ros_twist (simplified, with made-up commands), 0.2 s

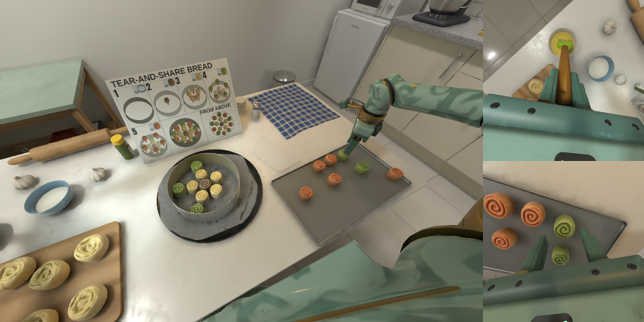R 414 -569 80, 0 1 -100, 57 -82 -1, 54. L 513 556 300, 23 16 -96, 64 -77 2, 19. Base. Head -23 51. Camera 159 -30 549, 57 -25 -78, -40 -92 0

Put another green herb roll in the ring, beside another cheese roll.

right_twist: {linear: {x: 0.000, y: 0.000, z: 0.000}, angular: {x: 0.00, y: 0.00, z: 0.00}}
right_gripper: {position: 0.054}
left_twist: {linear: {x: 0.000, y: 0.000, z: 0.000}, angular: {x: 0.00, y: 0.00, z: 0.00}}
left_gripper: {position: 0.010}
cmd_vel: {linear: {x: 0.000, y: 0.000}, angular: {z: 0.00}}
head: {pan: 0.00, tilt: 0.00}
